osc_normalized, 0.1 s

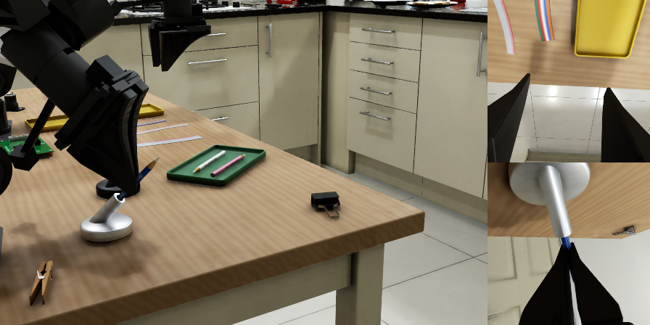R 239 -286 62, 62 -36 -70, 54 84 5, 6. L 395 295 111, 1 -2 -100, -3 100 -2, 75. Camera 156 -947 291, 30 90 -30, 95 -32 -2

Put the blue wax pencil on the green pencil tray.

[0.005, -0.005, 0.004, 0.003, 0.008, 0.003, 1.00, 0.000, 0.000, 0.000, 0.000, 0.000, 0.000, -1.00]
